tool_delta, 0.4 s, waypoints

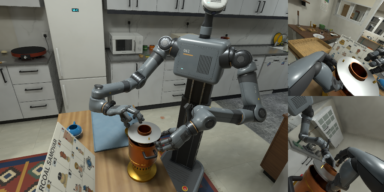R -19 500 665, 67 64 -37, 56 -77 -31, 74, tips 16 1 124, 28 92 125, 6 92 125, -13 40 66. L 95 538 604, -71 57 40, 41 -11 90, 42, tips 17 -17 124, 26 -76 125, 6 -76 125, -13 -41 67. Base. Camera 781, 2 47 88, 100 -5 0

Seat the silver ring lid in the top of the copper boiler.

R500492501500500500498t500503500i500500500m500500500r500500500 L492498499501499501499t501499500i500500500m500500500r500500500 B500500500
